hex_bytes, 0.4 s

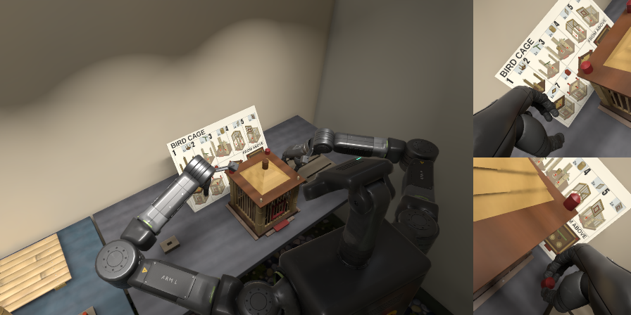R 202 907 891, 0 100 0, -79 0 61, 13, tips 15 31 124, 23 59 125, 6 59 125, -10 43 56, -22 42 51. L -127 810 710, 0 100 0, 24 0 -97, 27, tips 15 -26 124, 23 -67 125, 6 -68 126, -10 -40 66, -21 -39 59. Base. Camera 1013, -1 68 73, 100 2 0

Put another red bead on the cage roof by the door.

95C6EF47A7FE8069D4FF78008008008008008008008008008008008008008008004289ED9D97F180368FB91800800800800800800800800800800800800800800800800800800
